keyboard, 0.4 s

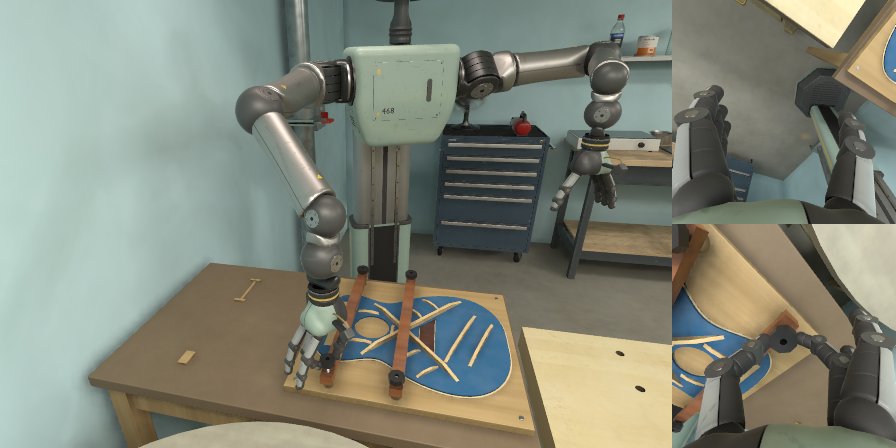R -36 578 625, 0 100 -1, -81 0 -58, 26, tips 0 -23 144, 23 78 145, 0 20 146, -23 77 145. L 644 394 983, 0 100 1, -98 1 -17, 126, tips 0 76 145, 23 -74 147, 0 -74 147, -23 -74 147. Base. Camera 670, -1 41 91, 100 3 0

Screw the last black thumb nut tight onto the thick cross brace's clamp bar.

R> f5 x15
